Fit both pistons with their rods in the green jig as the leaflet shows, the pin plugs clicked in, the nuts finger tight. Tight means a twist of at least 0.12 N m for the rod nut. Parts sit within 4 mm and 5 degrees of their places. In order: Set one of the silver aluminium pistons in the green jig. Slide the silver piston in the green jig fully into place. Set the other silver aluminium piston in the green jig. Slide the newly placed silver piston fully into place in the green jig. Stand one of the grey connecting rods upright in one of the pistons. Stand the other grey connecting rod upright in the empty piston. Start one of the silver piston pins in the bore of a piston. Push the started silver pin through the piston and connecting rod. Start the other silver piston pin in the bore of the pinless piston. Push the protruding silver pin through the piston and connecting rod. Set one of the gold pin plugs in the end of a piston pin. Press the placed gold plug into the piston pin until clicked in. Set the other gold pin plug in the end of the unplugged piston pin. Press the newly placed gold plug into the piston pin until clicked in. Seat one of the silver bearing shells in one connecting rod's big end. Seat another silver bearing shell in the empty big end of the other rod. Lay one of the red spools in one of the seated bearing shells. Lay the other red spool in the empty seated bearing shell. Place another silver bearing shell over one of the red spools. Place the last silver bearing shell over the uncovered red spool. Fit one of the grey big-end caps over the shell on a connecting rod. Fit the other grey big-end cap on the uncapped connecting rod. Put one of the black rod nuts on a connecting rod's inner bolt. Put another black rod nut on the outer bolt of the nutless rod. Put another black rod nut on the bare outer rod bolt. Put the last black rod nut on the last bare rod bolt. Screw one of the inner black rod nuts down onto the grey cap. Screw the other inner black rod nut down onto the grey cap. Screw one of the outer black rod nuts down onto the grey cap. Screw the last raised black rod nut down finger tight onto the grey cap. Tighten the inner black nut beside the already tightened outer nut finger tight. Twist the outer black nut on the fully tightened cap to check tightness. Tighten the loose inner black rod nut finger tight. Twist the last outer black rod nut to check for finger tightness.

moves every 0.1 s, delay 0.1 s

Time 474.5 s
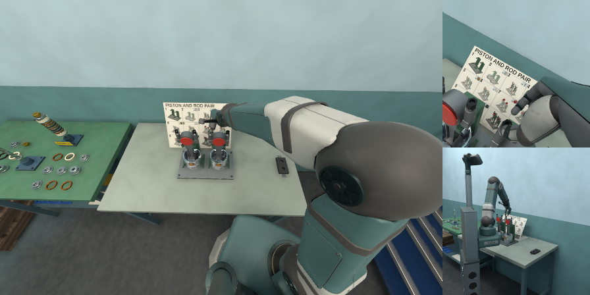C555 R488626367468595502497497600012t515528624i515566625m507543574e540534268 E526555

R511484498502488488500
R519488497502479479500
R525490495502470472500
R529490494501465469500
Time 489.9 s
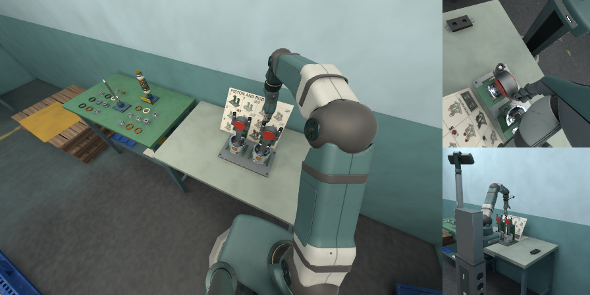C555 R556619390511580559485560422096t515488623i524606624m506604625e552548295 E526555

R513506496500546500500
R515505493500559500500m502506500
R514504490500562500500m502508500
R511504487501562500500m502510500
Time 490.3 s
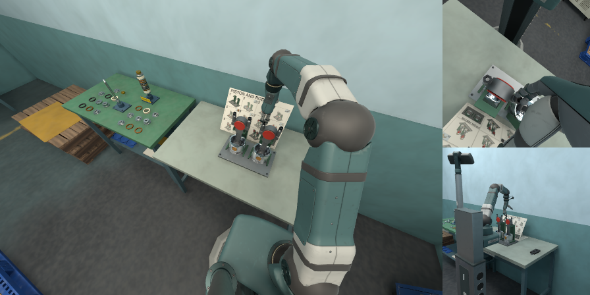C555 R561619387544580541442560445096t515488623i524606624m506600625e553549296 E526555

R508505485501562500500m502510499
R505505483500562500500m502511499
R502505483499562500500m502511499
R498506484499562500500m501511499
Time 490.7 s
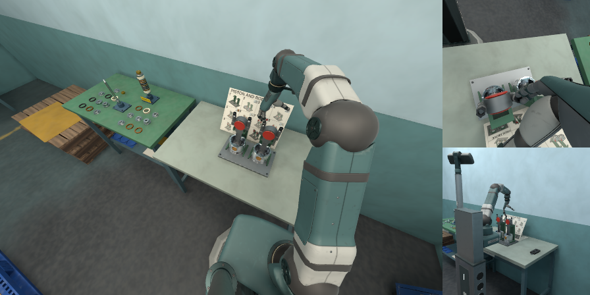C555 R564619379560580494421560509096t515488623i524606624m507603625e554548295 E526555

R494506485499561500500m501511499
R491506487499561500500i499499500
R489506490499561500500m500512499
R487506493499561500500
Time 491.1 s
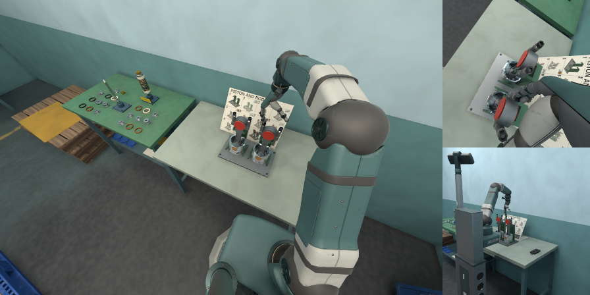C555 R560619372534581452455559567096t515488623i525606624m507604625e555546292 E526555

R486506495498560501500m500513499
R485506499498560501500m499514498
R485506502497560501500i498499500
R486506505497560501500i499500500m499514498
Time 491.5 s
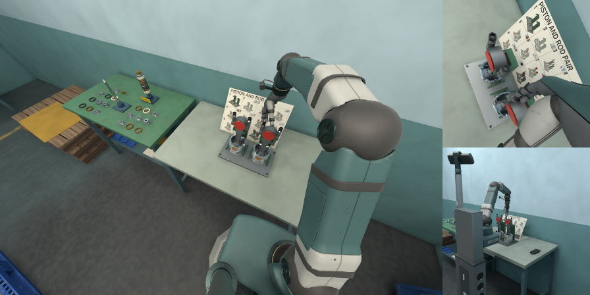C555 R552619371486581444518558579096t515488623i524606624m508605626e554543289 E526555

R487506508497560501500m498514498
R489507511497559501500i501501500
R491507513497558501500
R495508514498559501500m497513498
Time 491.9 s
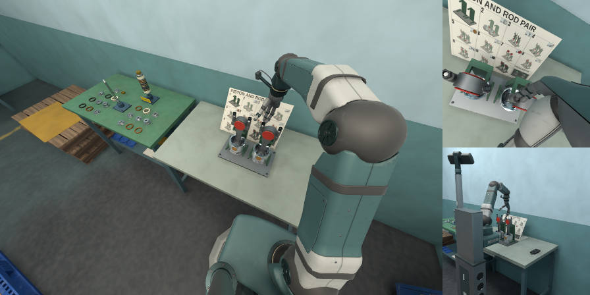C555 R545619376448580472569559541096t515488623i523606624m507606626e553543289 E526555

R497508515498560501500
R500508515498560501500m498513497
R503508516498559500500
R506508515499559500500
